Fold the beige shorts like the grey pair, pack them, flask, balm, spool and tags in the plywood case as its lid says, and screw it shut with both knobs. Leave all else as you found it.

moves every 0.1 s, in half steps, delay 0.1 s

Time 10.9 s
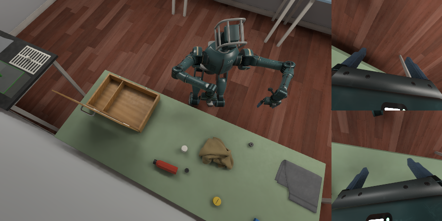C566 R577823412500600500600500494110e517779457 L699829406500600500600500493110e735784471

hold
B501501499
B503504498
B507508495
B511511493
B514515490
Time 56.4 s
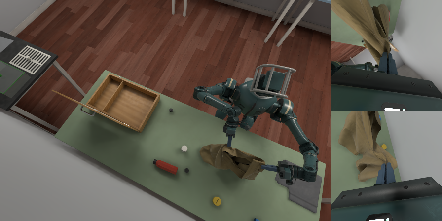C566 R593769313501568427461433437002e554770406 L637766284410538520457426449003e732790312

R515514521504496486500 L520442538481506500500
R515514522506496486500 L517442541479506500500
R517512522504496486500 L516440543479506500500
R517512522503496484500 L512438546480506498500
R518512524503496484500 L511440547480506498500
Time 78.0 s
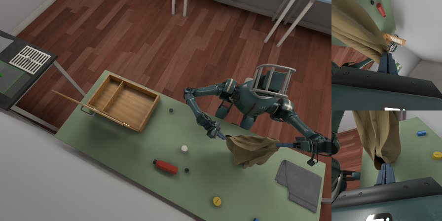C566 R595795330575552459453498412002e540798420 L643736307412546515452414482003e731771319

R494490502499500503500e501488502 L504498499498500501500
R490480503 L508496498497500499500
R485470507499502504500 L513496496497498499500
R482462510498502507500 L515496493497498499500
R478454511496502508500 L519496494497498499500
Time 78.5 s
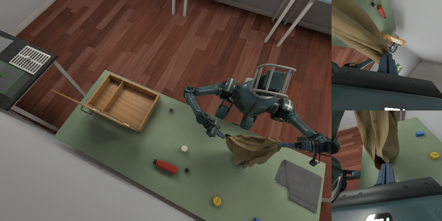C566 R592788331573554458452495412002e540794420 L646735306413547513451414483003e732771319

R478450511498502507500 L519494494497498497500
R481448512498502507500 L519496494497498497500
R483448512496502508500 L518496492497498497500
R483450512496502508500 L519496494497498497500
R485450511498502507500 L518494497497498497500
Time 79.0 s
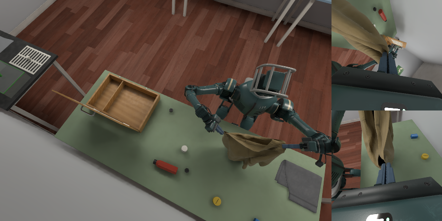C566 R587774335568558455452489413002e542788420 L651734304414550510449415484003e733769320

R488448510498502507500 L518496497497498497500
R492448509496502508500 L520496496497498499500
R494448508496504508500e513462496 L520496496497498499500
R496448508497504509500 L518496497497498497500
R499446509497504509500 L518496498496498495500
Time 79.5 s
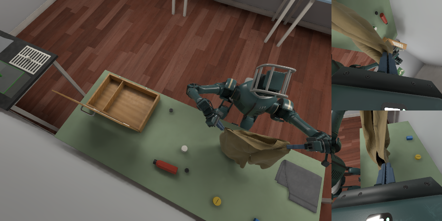C566 R585760337562562452451483415002e545778418 L656733303415552507447416485003e735768321

R499448509497504509500 L518496498494498495500
R499448509497504509500 L518498498494498495500
R500446506497504509500 L516498499497498497500
R498446507497504509500 L516498499499498496500
R498446507497504509500 L518498498496498495500
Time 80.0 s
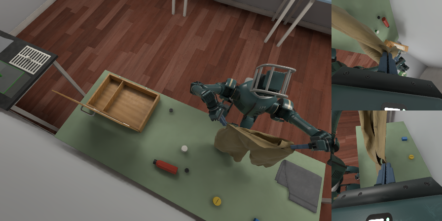C566 R584746339555566448450477417002e551768415 L661732302417556504444418486003e737767322

R498446507497504511500 L516496499496498495500
R500446506497502511500 L516498499497498497500
R500448506497502509500 L516498499497498497500
R500454506498504507500 L515498500497498497500
R499464504498504507500 L510498499497498497500
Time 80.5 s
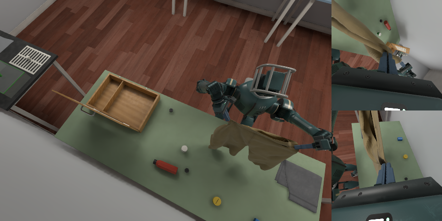C566 R584731341547569446450470419002e561757411 L665732302419559500442420488003e738766324

R499474503 L508498500
R498486501 L504498499499500498500
L502500499
hold
hold
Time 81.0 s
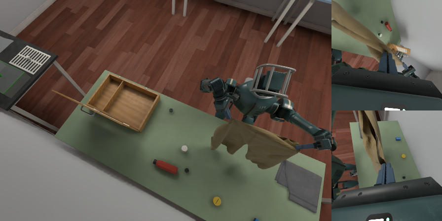C566 R584728341546570445450469419002e564754411 L666732302420560500441420488003e738765324

hold
hold
hold
hold
hold
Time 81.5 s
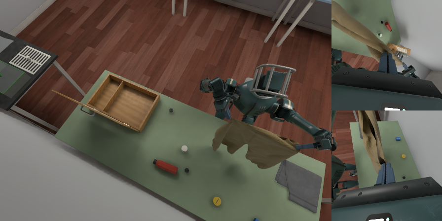C566 R584728341546570445450469419002e564754411 L666732302420560500441420488003e738765324

hold
hold
hold
hold
hold
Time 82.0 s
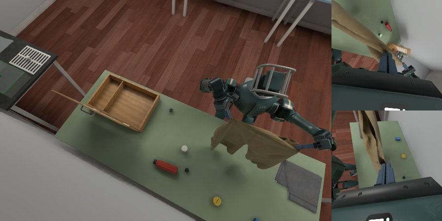C566 R584728341546570445450469419002e564754411 L666732302420560500441420488003e738765324

hold
hold
hold
hold
hold
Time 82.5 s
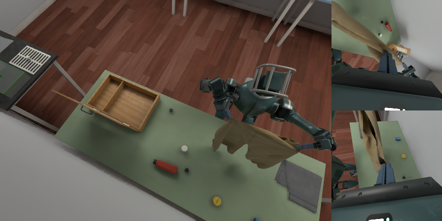C566 R584728341546570445450469419002e564754411 L666732302420560500441420488003e738765324

hold
hold
hold
hold
hold
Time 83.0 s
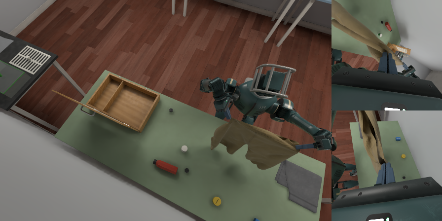C566 R584728341546570445450469419002e564754411 L666732302420560500441420488003e738765324

hold
hold
hold
hold
hold
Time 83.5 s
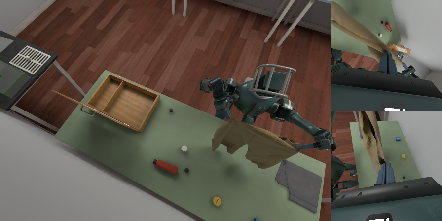C566 R584728341546570445450469419002e564754411 L666732302420560500441420488003e738765324

hold
hold
hold
hold
hold
hold
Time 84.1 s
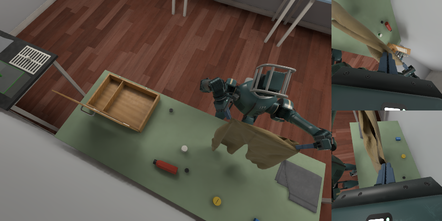C566 R584728341546570445450469419002e564754411 L666732302420560500441420488003e738765324

hold
hold
hold
hold
hold
hold
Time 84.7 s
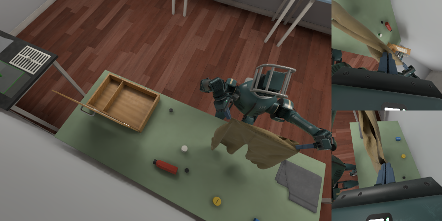C566 R584728341546570445450469419002e564754411 L666732302420560500441420488003e738765324

hold
hold
hold
hold
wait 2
B494500500
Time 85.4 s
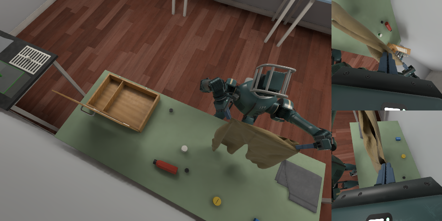C566 R584728341546570445450469419002e564754411 L666732302420560500441420488003e738765324

B482500500
B469500500
B459500501
B450500501
B443500500
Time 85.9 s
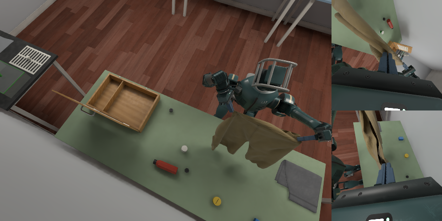C566 R592728357546570445450469419002e572754426 L674732318420560500441421488003e746765340

B438500500
B437500501
B438500501
B442500501
B447499500
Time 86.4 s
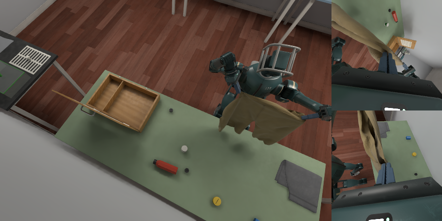C566 R608728390546570445450469419002e587754457 L690732352420560499441420488003e761765371

B455499500
B466500500
B477500501
B489500500
hold
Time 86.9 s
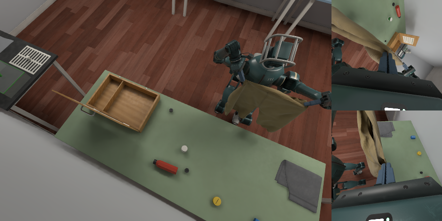C566 R614728403546570445450469419002e594754472 L696732364420560499441420488003e768765386

R497500499
hold
hold
hold
hold
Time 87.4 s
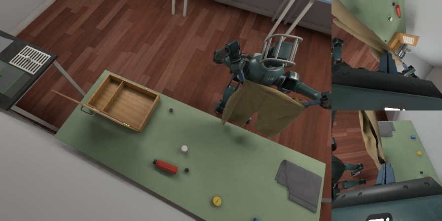C566 R614728403546570445450469419002e594754472 L696732364420560500441420488003e768765386

R500500500 L500500500
hold
hold
hold
hold
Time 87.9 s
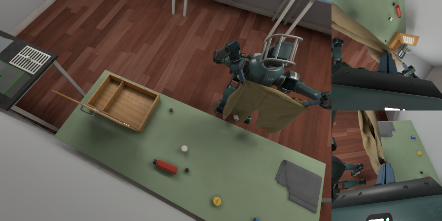C566 R614728403546570445450469419002e593754472 L696732364420560499441420488003e768765386

hold
hold
hold
hold
hold
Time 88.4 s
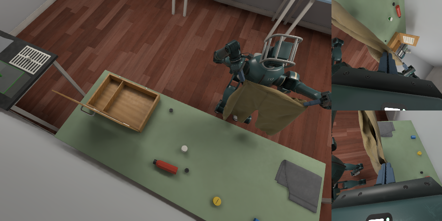C566 R614728403546570445450469419002e593754472 L696732364420560499441420488003e768765386

hold
hold
hold
hold
hold
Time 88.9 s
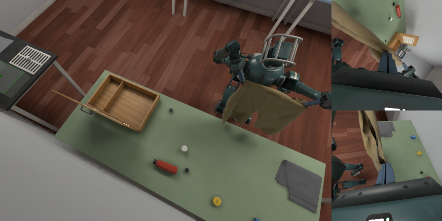C566 R614728403546570445450469419002e593754472 L696732364420560499441420488003e768765386

hold
hold
hold
hold
hold
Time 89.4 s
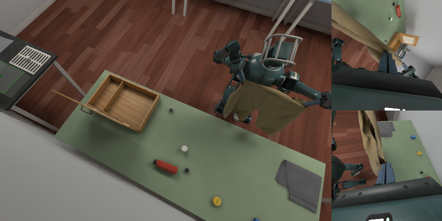C566 R614728403546570445450469419002e593754472 L696732364420560499441420488003e768765386

hold
hold
hold
hold
hold
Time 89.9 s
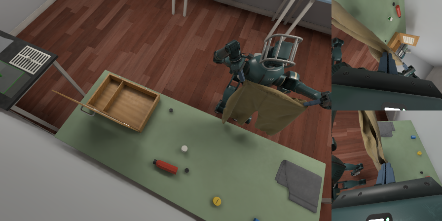C566 R614728403546570445450469419002e593754472 L696732364420560499441420488003e768765386

hold
hold
hold
hold
hold
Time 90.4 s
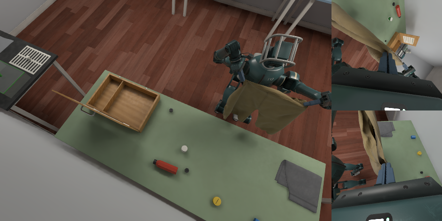C566 R614728403546570445450469419002e593754472 L696732364420560499441420488003e768765386

hold
hold
hold
hold
hold
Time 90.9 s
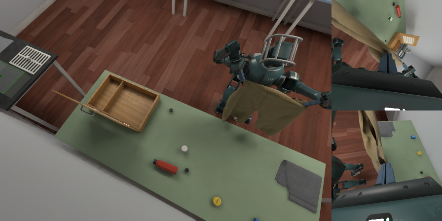C566 R614728403546570445450469419002e593754472 L696732364420560499441420488003e768765386

hold
hold
R504504513 L507504510
R510510526 L514508525
R515516541 L520514538
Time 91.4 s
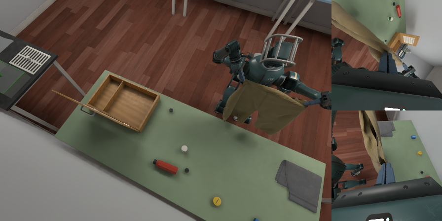C566 R615729405546570445450469419002e591755474 L697733366420560499441420488003e770767386

R520524550 L523522547
R519530548 L524530545
R516536539 L520538538
R510544526505500503500 L513544523503500497500
R507550515508500506500 L508550512509498495500e530526503
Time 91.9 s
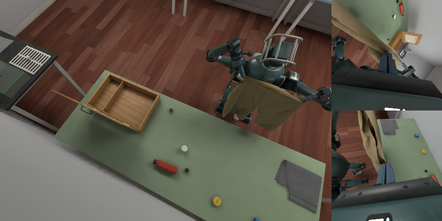C566 R620738416545571446450469419002e582763483 L702742377420560500440421487003e780775386

R504558507511498507500 L504556507511498495500e530528503
R502564506511498507500 L506562505511498495500e527534500
R499568504511498507500 L503566503511498495500e528534502
R499570504511498507500 L503570503510498493500
R501572504511498509500 L503572503510496493500
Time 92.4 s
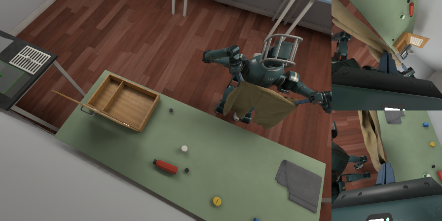C566 R621756417541579454454474415002e577771486 L703759378423564505437426478003e788784386

R499572504509498510500 L503572501511496495500
R499568504509498508500e486524517 L503570501509498495500
R499566503508498504500 L503568501507498496500
R499566503505500503500 L502566499
R498566501 L501564497501500497500e529524518
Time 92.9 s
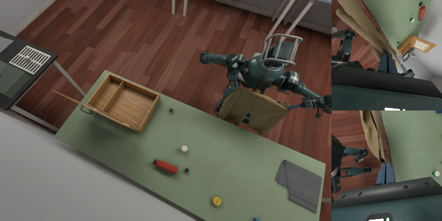C566 R621775418537584460456478413002e573778490 L703779379426566508435430471003e796794389

R498564501 L501566497
R498564501 L501566497
R497566499 L499566498
R499566498 L499566498
R499564496 L501566496
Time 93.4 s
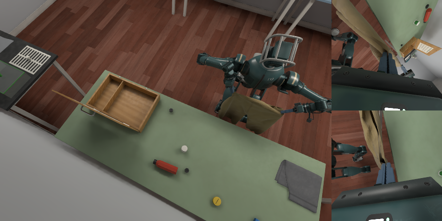C566 R621794418536584460456478413002e569787495 L703797379426567508434430472003e803801395

R497564497e494526521 L500564494
R497564497e495524523 L498564494
R497564497e496522520 L499564496
R497562497e497520518 L501560496
R497560497 L500558494
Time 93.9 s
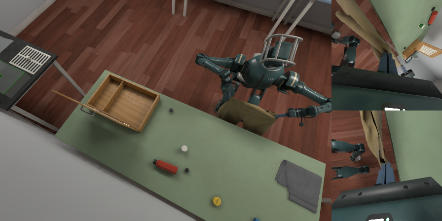C566 R620812417536584460456478413002e568794500 L702815377426567508434430472003e808805399

R497558497 L498558494500498500500
R496558493 L498558492502496499500
R494560487 L496558487507492496500
R490562480 L492558480511488495500
R485562473 L487558471511486495500
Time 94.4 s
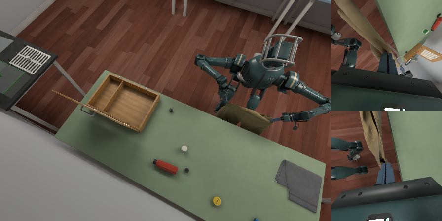C566 R619829414536584460456478413002e567800502 L701831374427568508435433465003e808808400

R483558466 L485558465511486495500e483506478
R479552460 L483552459511486496500
R479546458 L482542457511486496500
R478534457499500503500 L481530458513484496500
R478524457497502505500e501498470 L481520458515480495500
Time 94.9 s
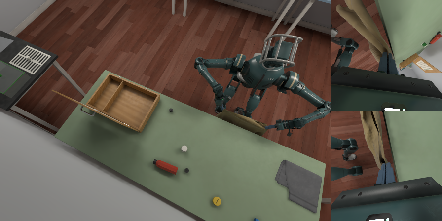C566 R613843402535585460456477413002e567803495 L695845362429570506438442447003e802811393

R479516458497502509500 L481514458517478495500
R478512457498504513500 L481510458518476497500
R477512455498506513500 L480510456518474497500
R477510455498504513500 L479508454518474497500
R477508455498504513500 L479506454518476497500
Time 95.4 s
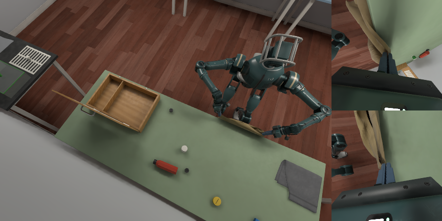C566 R608847391525587458456471415002e568803485 L690848352431572503449454427003e794812386

R477506453496504514500 L479506452518474497500
R474504451496504514500 L478504450518474497500
R474504450498504513500 L478504450516476497500e461496477
R475504447497504511500 L478502450512482498500e462494478
R475502447498504507500 L478502448508488498500e457494478
